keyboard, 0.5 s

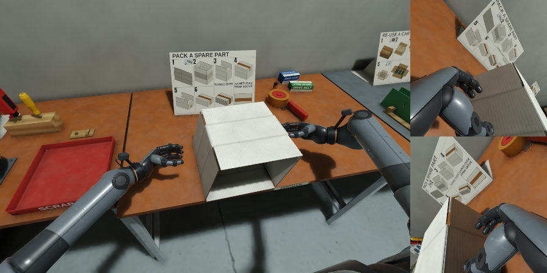R 301 492 501, -99 7 -16, -11 48 87, 60, tips 17 8 124, 27 85 124, 6 85 124, -16 85 121. L -92 521 414, 99 6 11, 12 -31 -94, 60, tips 17 -9 123, 27 -84 125, 6 -85 125, -16 -85 121. Base. Head -14 46. Camera 1443, 0 72 70, 100 0 0

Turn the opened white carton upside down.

R> a4 f29 s1 i3 q3 j4 x1 L> d7 r4 w2 k5 q5 l5
